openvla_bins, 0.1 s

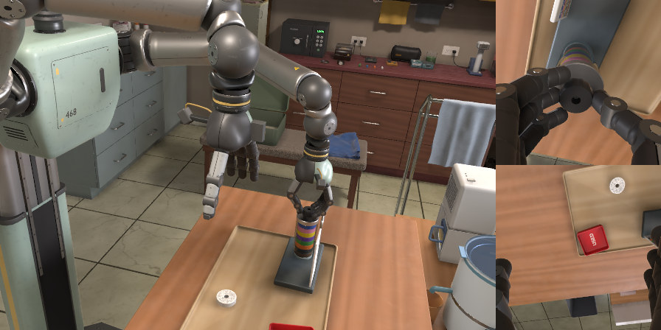R -35 40 765, -6 89 44, 35 -40 85, 126, tips 0 -75 145, 23 74 147, 0 74 147, -23 74 147. L 154 111 1132, -6 90 44, -100 -6 -1, 26, tips 0 20 145, 23 -16 145, 0 -23 147, -23 -17 145. Base. Camera 760, 6 -90 -44

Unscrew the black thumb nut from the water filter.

128 128 128 128 128 128 255 128 128 128 128 128 128 128 128 128 128 128 128 128 127 128 129 116 122 23 128 129 128 128 128 128 128 127 128 128 128 128 128 128 128
